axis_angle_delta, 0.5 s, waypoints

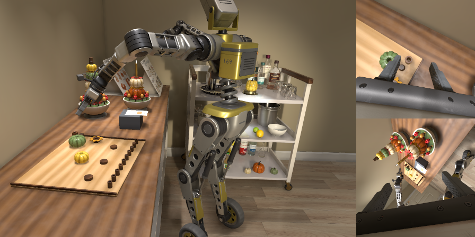R 557 -97 395, -12 75 -65, -26 -65 -71, 110. L 344 620 147, 31 53 -79, 86 -51 0, 64. Base. Camera -742 1089 520, 66 -67 -34, -71 -71 4

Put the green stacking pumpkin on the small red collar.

left position: -2.1 1.9 -2.0; rotation: 0.00 0.00 1.00 29.0
base: 0.0 0.0 0.0
